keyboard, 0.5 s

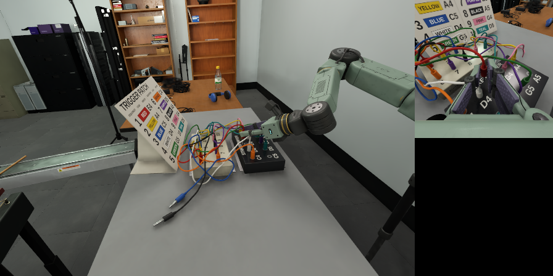R 122 338 626, -68 45 59, 66 2 75, 13. Base. Camera 447, -3 49 87, 100 6 0

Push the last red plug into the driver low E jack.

> d13 f3 w15 x13
